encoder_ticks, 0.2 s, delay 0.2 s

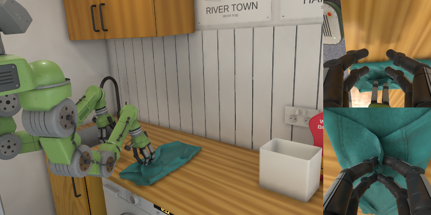R joints -25 19 30 67 116 136 54, 583 -19 955, 21 -14 -97, -7 99 -16, 0, tips 19 -1 147, 18 15 146, -18 5 148, -18 -5 148. L joints 3 -10 76 55 74 -150 -110, 535 175 1030, 14 -17 -98, 99 10 12, 30, tips 18 23 146, 18 -23 147, -18 -23 147, -18 23 147. Torso joints 760. Base. Camera -259 -978 1567, 68 68 -27, 69 -72 -8
1760,2261,2385,2810,3364,3601,2664,0,19,-1,147,18,15,146,-18,5,148,-18,-5,148,2080,1935,2918,2677,2885,336,795,30,18,23,146,18,-23,147,-18,-23,147,-18,23,147,760,0,0,2048

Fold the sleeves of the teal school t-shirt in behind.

1751,2267,2371,2804,3366,3585,2682,0,19,12,140,18,-4,139,-18,-15,137,-18,15,137,2080,1935,2918,2677,2885,336,796,30,18,23,146,18,-23,146,-18,-23,147,-18,23,147,760,0,0,2048
